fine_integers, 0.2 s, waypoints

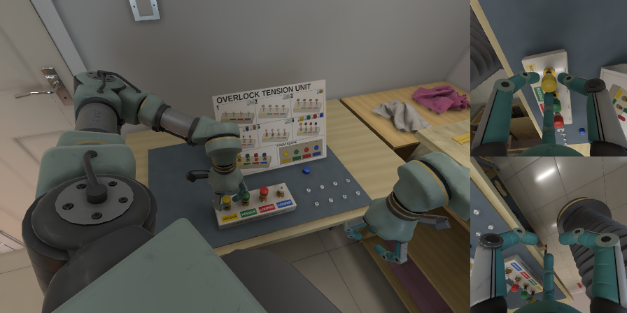R 464 1 137, 0 0 -100, -99 -12 0, 36, tips 0 -26 132, 23 13 133, -23 13 133. L 306 343 95, 0 0 -100, 15 99 0, 35, tips 0 25 147, 22 -12 147, -22 -12 146. Base. Head 47 46. Camera 80 61 663, 47 50 -73, 73 -68 0
46449,121,13738,-23475,20845,-60,3642,0,-2624,13246,2290,1277,13259,-2268,1306,13268,30634,34291,9522,-2380,-31324,30,3459,0,2541,14698,2244,-1235,14695,-2163,-1226,14624,0,0,0,8194,8113

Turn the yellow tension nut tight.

46429,133,13746,-23477,20844,-59,3642,0,-2617,13247,2282,1225,13250,-2297,1336,13258,30656,34312,9502,6685,-30643,-1,3276,0,2289,14701,1999,-1138,14692,-2020,-1176,14672,6,-2,-3,8190,8113
